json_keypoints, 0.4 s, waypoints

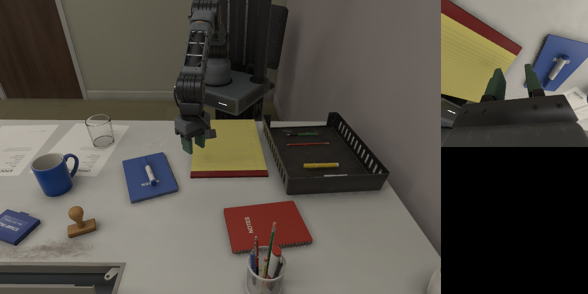R 572 275 119, 1 -1 -100, 98 -20 1, 38. Camera 1138 759 629, -68 -46 -57, -56 83 0
{"arm": {"points": [570.9, 275.8, 239.1, 543.4, 280.7, 118.8, 600.3, 269.4, 119.3]}}

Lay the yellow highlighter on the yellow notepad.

{"arm": {"points": [478.2, 389.4, 238.0, 450.0, 385.9, 117.8, 507.6, 392.1, 118.1]}}
